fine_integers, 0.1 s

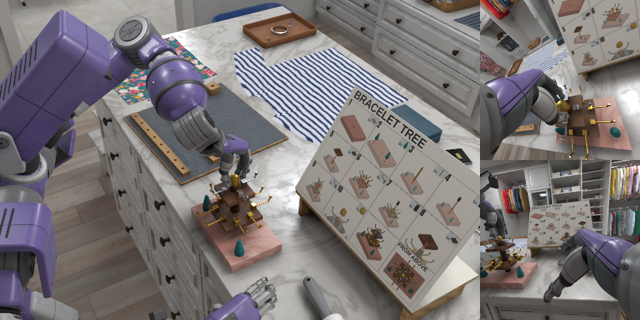R 474 -220 1041, 20 74 -64, 91 11 41, 96, tips 15 -12 123, 21 106 124, 4 106 125, -13 107 122. L 508 74 1089, 0 0 -100, -72 -69 0, 30, tips 15 -24 124, 24 -69 125, 6 -69 126, -10 -40 66. Base. Camera 388 -826 1904, 11 76 -64, 99 -15 0
47379,-22028,104125,-15363,-20854,-11305,9600,1495,-1206,12306,2111,10569,12423,396,10636,12531,-1253,10673,12161,50834,7436,108927,28866,-12361,-8,2994,1489,-2418,12416,2352,-6887,12530,625,-6937,12552,-989,-4011,6556,0,0,0

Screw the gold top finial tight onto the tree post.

47367,-22016,104135,-15363,-20853,-11306,9600,1492,-1200,12307,2112,10562,12425,393,10631,12533,-1256,10666,12164,50812,7448,108902,28836,-12389,-5,2944,1501,-2401,12418,2346,-6856,12532,626,-6840,12550,-991,-4079,6541,0,-12,-1
